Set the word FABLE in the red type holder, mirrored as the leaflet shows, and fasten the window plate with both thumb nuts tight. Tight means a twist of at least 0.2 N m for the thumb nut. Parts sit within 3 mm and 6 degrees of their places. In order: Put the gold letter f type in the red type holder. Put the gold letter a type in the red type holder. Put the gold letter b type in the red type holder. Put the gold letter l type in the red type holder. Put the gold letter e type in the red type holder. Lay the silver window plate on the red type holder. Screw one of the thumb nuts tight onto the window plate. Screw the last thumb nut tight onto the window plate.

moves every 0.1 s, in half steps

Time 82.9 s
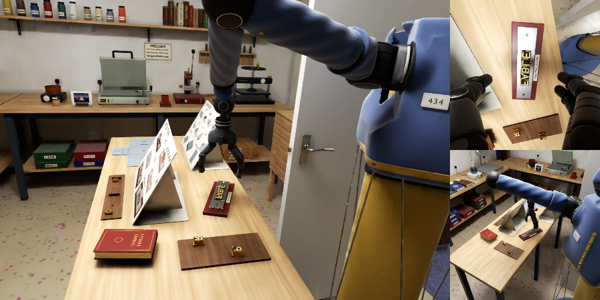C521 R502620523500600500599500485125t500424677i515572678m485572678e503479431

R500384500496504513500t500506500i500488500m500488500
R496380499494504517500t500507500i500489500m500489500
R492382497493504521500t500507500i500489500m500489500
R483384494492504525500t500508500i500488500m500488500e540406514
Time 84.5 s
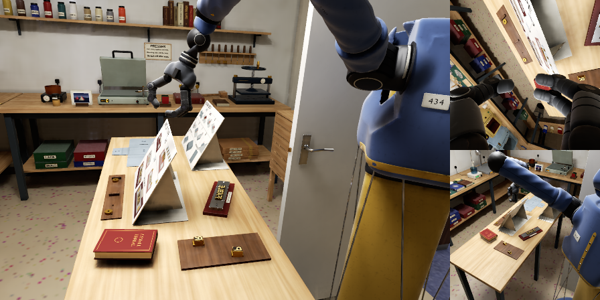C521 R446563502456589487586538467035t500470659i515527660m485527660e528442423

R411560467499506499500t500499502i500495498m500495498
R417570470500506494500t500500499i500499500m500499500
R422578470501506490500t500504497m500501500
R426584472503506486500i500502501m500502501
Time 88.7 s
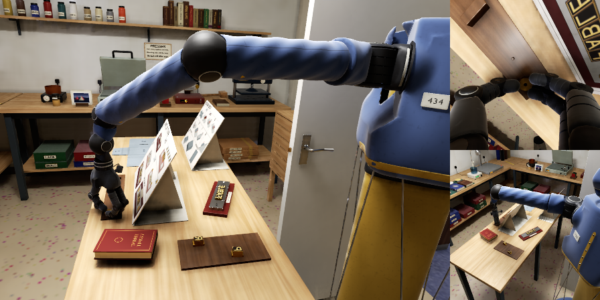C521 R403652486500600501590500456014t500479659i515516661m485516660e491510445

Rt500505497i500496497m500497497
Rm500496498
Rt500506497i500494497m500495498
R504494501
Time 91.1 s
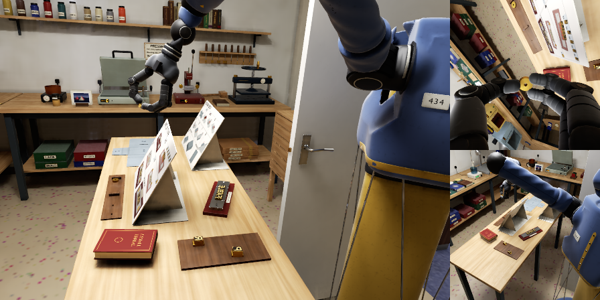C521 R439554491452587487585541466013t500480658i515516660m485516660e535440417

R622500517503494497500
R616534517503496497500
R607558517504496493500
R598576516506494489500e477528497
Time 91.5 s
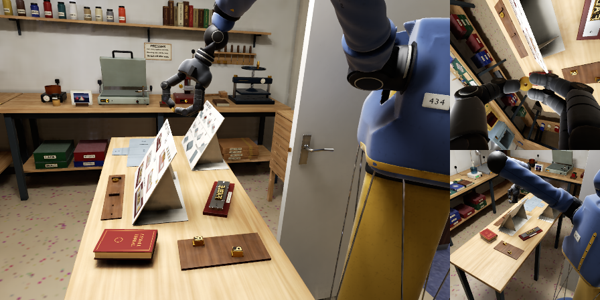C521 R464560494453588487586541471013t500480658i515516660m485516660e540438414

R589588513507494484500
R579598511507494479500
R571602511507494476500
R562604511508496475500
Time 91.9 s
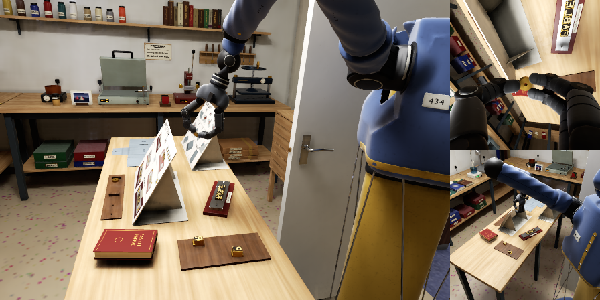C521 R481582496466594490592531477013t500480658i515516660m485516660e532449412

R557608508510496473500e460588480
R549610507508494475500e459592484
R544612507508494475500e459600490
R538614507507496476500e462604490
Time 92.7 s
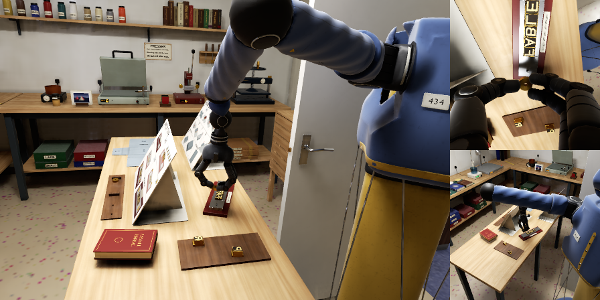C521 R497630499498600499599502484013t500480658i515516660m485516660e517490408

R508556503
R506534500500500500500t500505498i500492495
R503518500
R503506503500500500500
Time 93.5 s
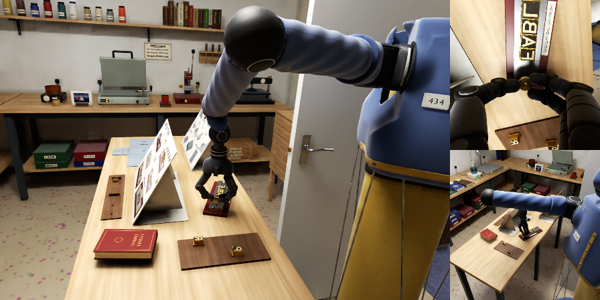C521 R499643499500600500599500485013t500480659i515516660m485515660e515500408

R504508501
R504502501
hold
hold
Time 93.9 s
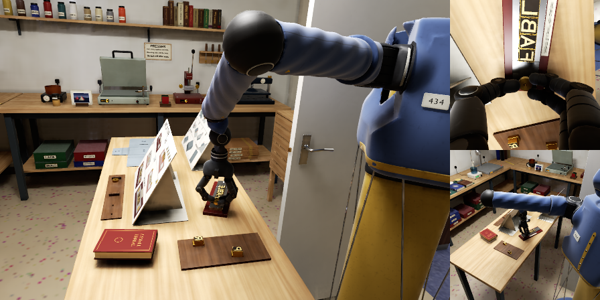C521 R499645499500600500599500485013t500480659i515516660m485515660e515501408

hold
R501500501
R501502501
R501502501
R503504503500504500500
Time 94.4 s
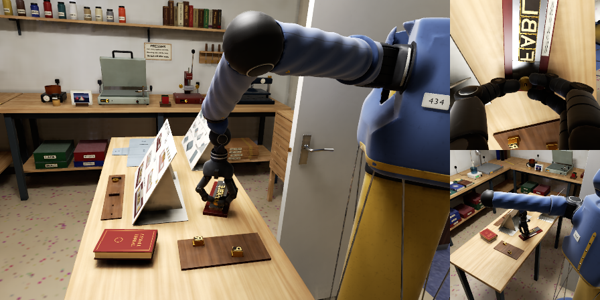C521 R499646499500600500599500485013t500480658i515516660m485515660e515502408

R503504503500526500500
R503504503500552500500
R503500503500566500500
R503500503500566500500
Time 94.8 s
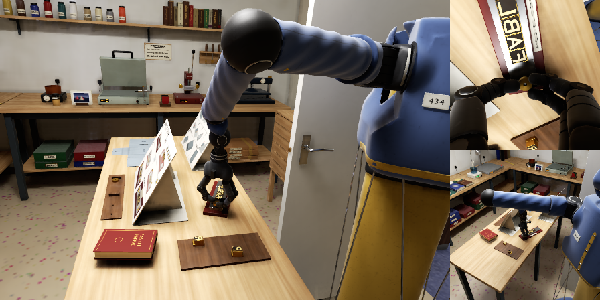C521 R499647499500600500589500454013t500480658i515515659m485516660e514500410

R503500503501542501500
hold
R503500503500502500500
R503500503
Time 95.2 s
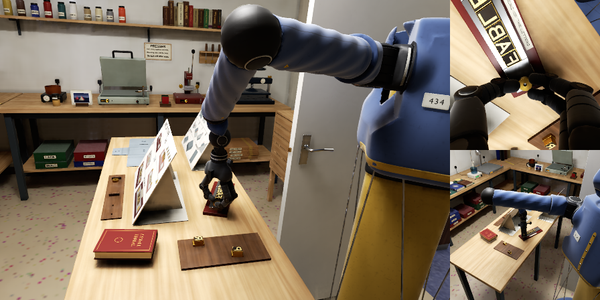C521 R499647499500600500579500438013t500480658i515515659m485515660e513499410

Rt500504499i500495497m500495498
R501498501499496501500t500501500i500498499m500498499
R500498500499490501500t500499500i500501500m500501500
R500500500500478500500t500498500i500502500m500502500
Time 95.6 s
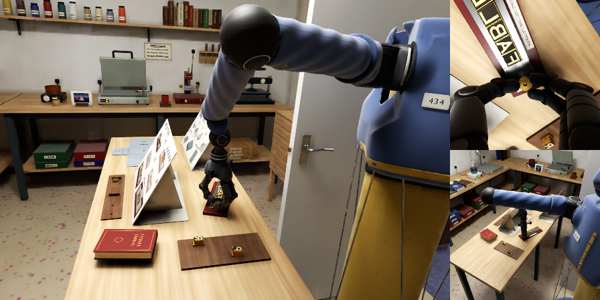C521 R499647499500600500581500441014t500480659i515516660m485516660e513499411

R501500499500464500500t500496500i500503500m500504500e503512494
R503500494500446500500t500495500i500504500m500505500
R506500489500434500500t500494500i500507500m500507500
R514500480500452500500t500497500
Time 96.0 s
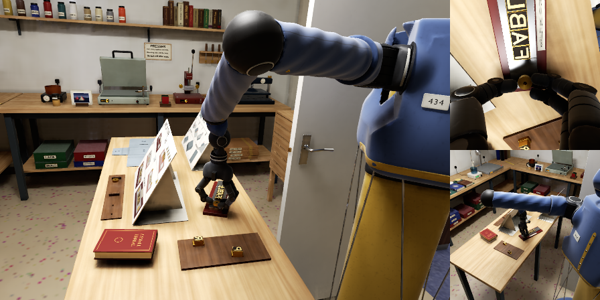C521 R499647497500600500597500476024t500474659i515521660m485521660e515502408

R520498480500480500500t500499500
R516498504500494500500t500501500
R508498531t500502500
R516498547
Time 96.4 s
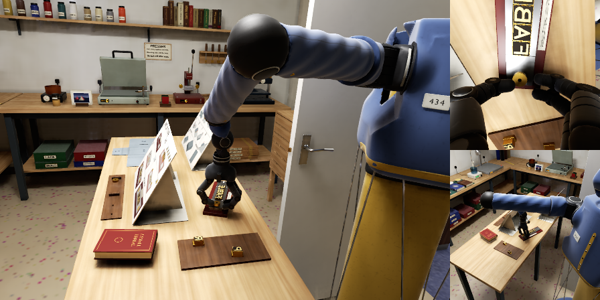C521 R501647497500600500599500486031t500471659i515524660m485524660e516503407

R525498548t500505499
R499498527
R463496500t500506498
R462496476t500501499
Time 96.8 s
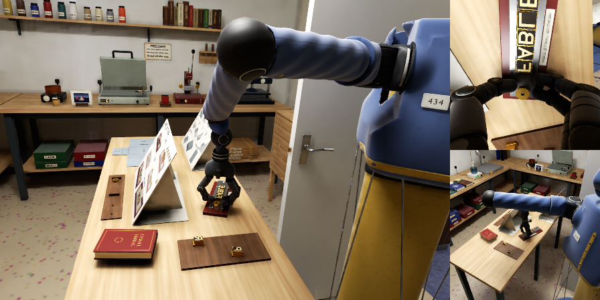C521 R499647503500600500599500486027t500475659i515524660m485524660e512504411

R479498465t500499500e517488480
R487498453e525486472
R493498448i500498500m500497499e531492466
R517500472i500494499m500499500
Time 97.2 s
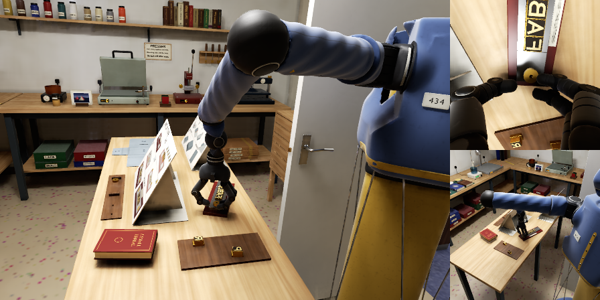C521 R496647493500600500599500486030t500475658i515529661m485524660e518501405

R542500508i500493499
R533498533i500497500
R516496541i500499500
R520496548i500501500
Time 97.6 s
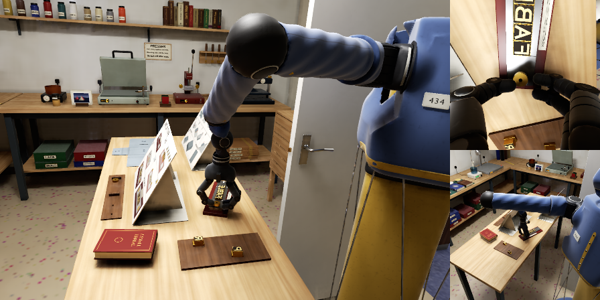C521 R501647497500600500599500486030t500472659i515523660m485524660e516502407

R528496548t500503499
R500498525t500505498
R462498499t500505498
R460498477t500502500
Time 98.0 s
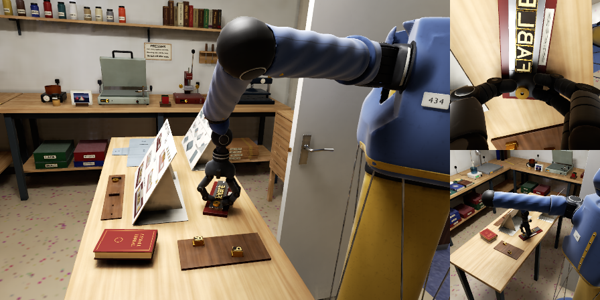C521 R499647503500600500599500486027t500475658i515524660m485524660e512504411

R479498465t500500501
R487498451
R494498446t500499500m500497499
R517498472m500499500
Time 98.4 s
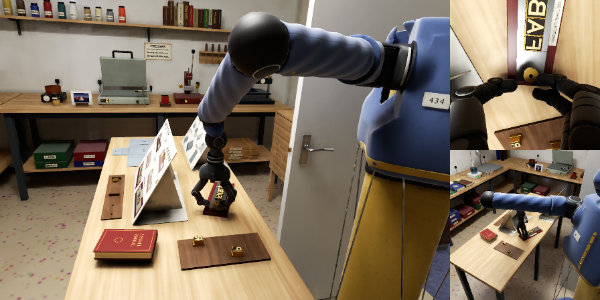C521 R496647493500600500599500486029t500475659i515528661m485524660e518502405

R540498511i500494499
R534498534i500498500
R516498541
R520496548i500501500
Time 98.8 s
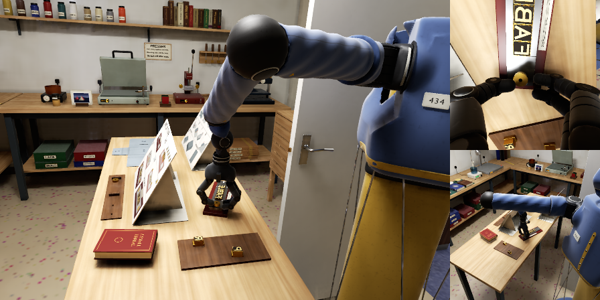C521 R501647497500600500599500486030t500472659i515523660m485524660e516503407

R527496547t500503499e467512538
R499498524t500506499e477502528
R462498499t500506498e493500510
R460496477t500502500
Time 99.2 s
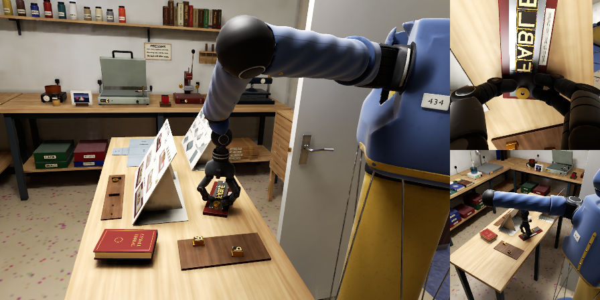C521 R499647503500600500599500486027t500475659i515524660m485524660e511503412

R480498463t500499500
R487498451
R494498446m500497499
R517500472i500495499m500499499
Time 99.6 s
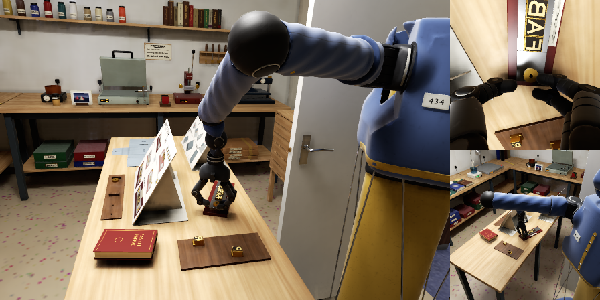C521 R496647493500600500599500486030t500475659i515529661m485524660e518501405

R541500510i500494499
R533498533i500498499
R516496541
R520496548
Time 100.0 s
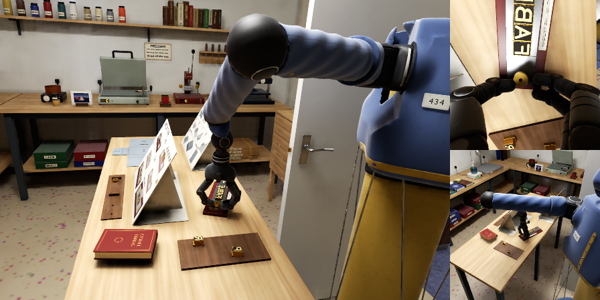C521 R501648496500600500599500486029t500472659i515524660m485524660e516503407

R527496547t500503499i500501500
R499498524t500506498
R462498499t500506498
R460496477t500501499
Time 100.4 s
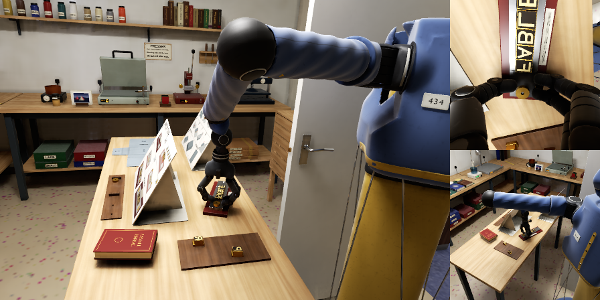C521 R501647503500600500599500486027t500475658i515524660m485524660e512504411

R479498465t500499500
R487498451
R494498446e530488470
R518500473i500494499
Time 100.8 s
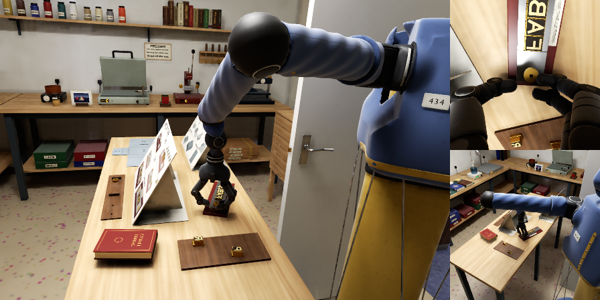C521 R496647493500600500599500486030t500474658i515528661m485524660e518501405

R541500510i500494499
R534496531i500498500
R516496541
R520496548
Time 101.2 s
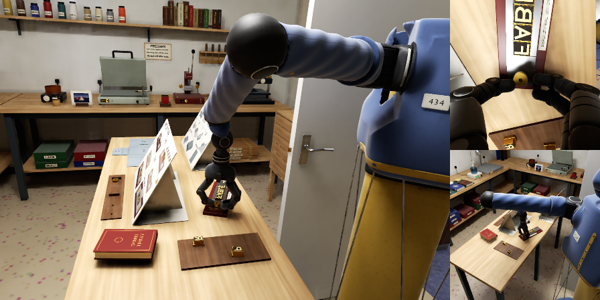C521 R501647497500600500599500486030t500472659i515523660m485524660e516503407

R527498547t500503499
R499498524t500506499
R462498499t500506498
R460498477t500501500
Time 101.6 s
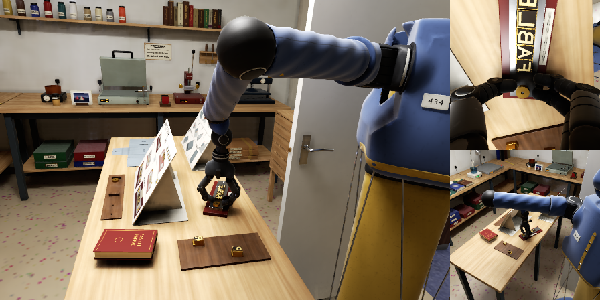C521 R501647503500600500599500486027t500475659i515524660m485524660e512504411

R480498466
R489498452
R494498446
R517498472
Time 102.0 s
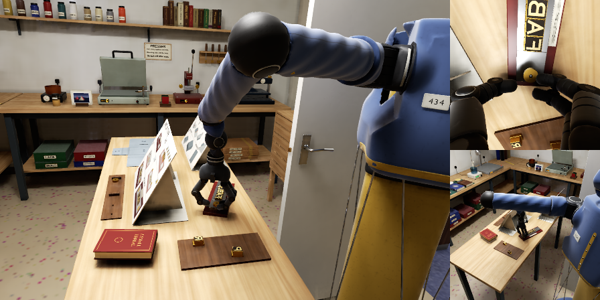C521 R496647493500600500599500486029t500475659i515528661m485524660e518502405

R540498508i500495498
R533498533i500498499
R516498541
R520498548i500500501
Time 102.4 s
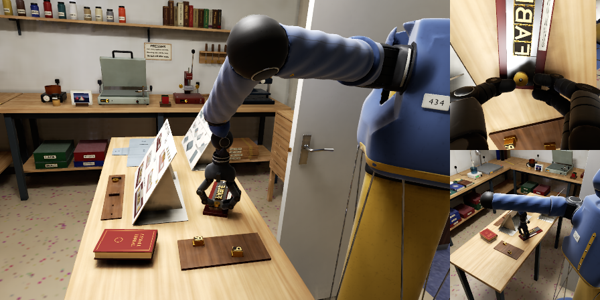C521 R501647497500600500599500486030t500472660i515524660m485524660e516503407

R533498547e467508535
R528498528t500505498e479506524
Rt500506498
Rt500502499
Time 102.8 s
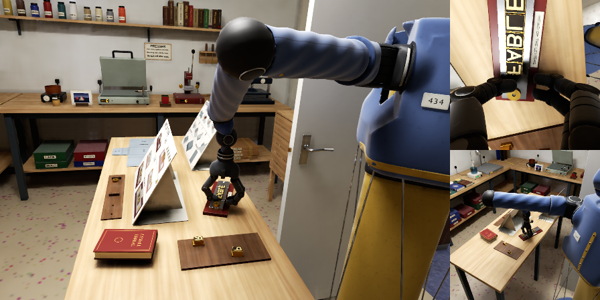C521 R505648504500600500599500486027t500475658i515524661m485524660e512504412

Rt500499500
hold
hold
R503498503
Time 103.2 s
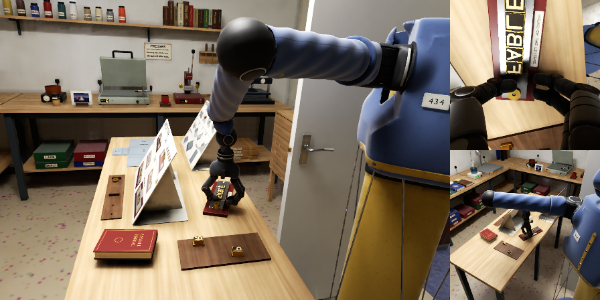C521 R505648504500600500599500486027t500474658i515524661m485524660e512504412

hold
R503496503
hold
hold
hold
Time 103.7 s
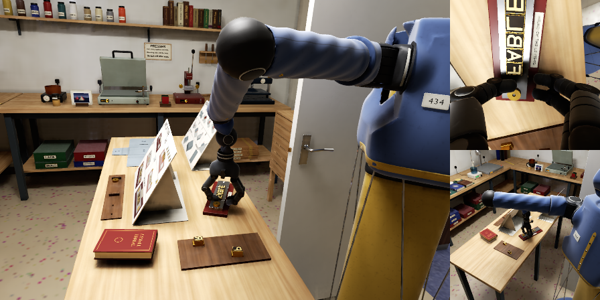C521 R505647504500600500599500486028t500474658i515524661m485524660e511504412

R473498496
R448500490
R459500479
R480498466
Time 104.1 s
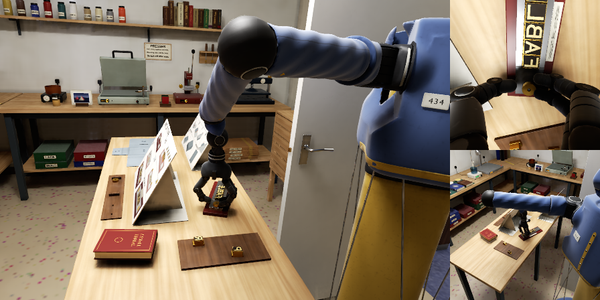C521 R497648500501600500599499486029t500474658i515524661m485527660e512503411

R487498451
R494498446i500500499
R517500472i500495498m500499500
R541500510i500494497
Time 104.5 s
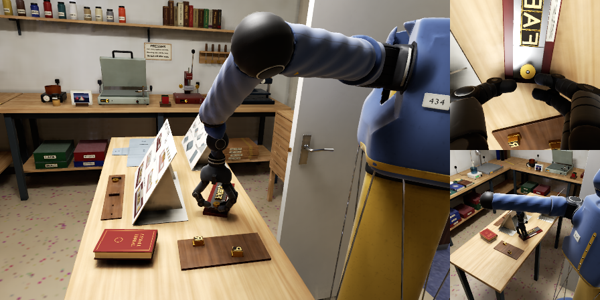C521 R499648493500600500599500486029t500474658i515525660m485524660e518502404

R533498533i500497499
R516496541i500499500
R520496548t500502500i500500501
R527496547
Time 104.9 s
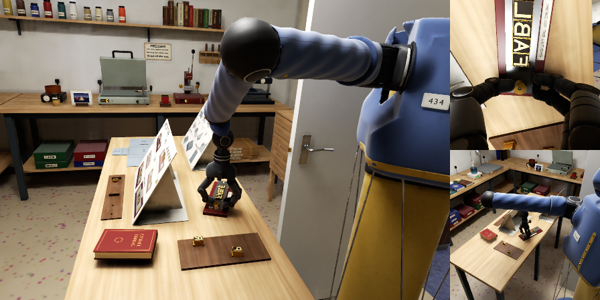C521 R503648502500600500599500486031t500471660i515524660m485524660e514504409

R497498523t500505499
R460498497t500505498
R460496477t500501499
R479496465
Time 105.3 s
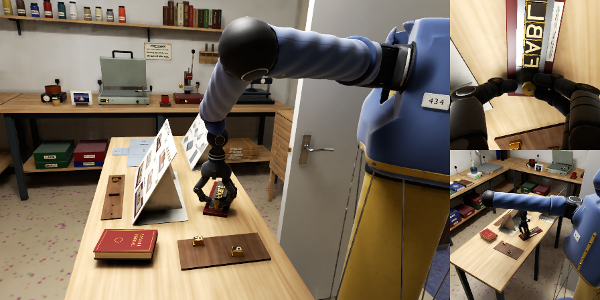C521 R497648500501600500599499486028t500476658i515524660m485527661e513504410

R487498451
R494500446m500496499e531486466
R517500472m500499500e517496483
R541500510i500494498
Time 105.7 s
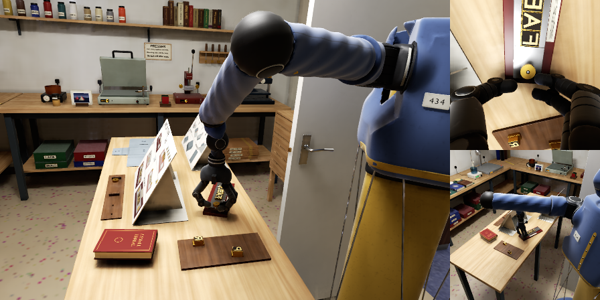C521 R499648493500600500599500486027t500475658i515525661m485524660e518502405

R534498531t500499501
R516496541i500499500
R520496548i500501500
R527496547t500503499
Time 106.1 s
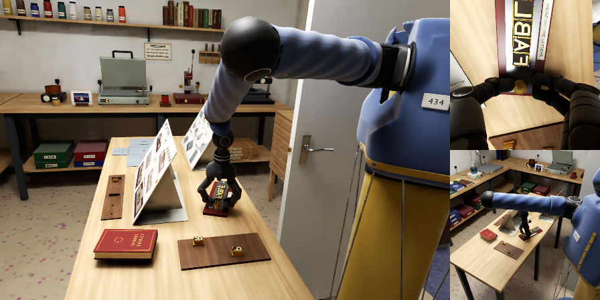C521 R503648502500600500599500486031t500470660i515524660m485524660e514504409

R499498524t500505498
R462498499t500505498
R460498477t500501500
R479498465
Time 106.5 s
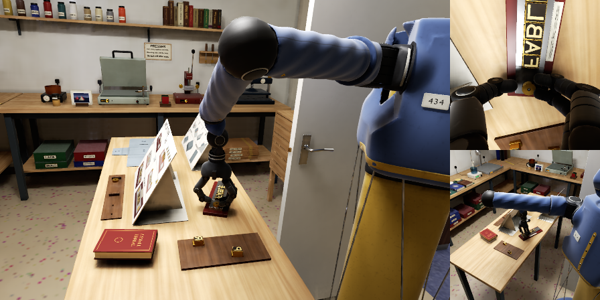C521 R497648500501600500599499486028t500475658i515524660m485527661e513504411

R487498451
R494498446t500499500m500497499
R517500472i500495499
R540500511i500494499
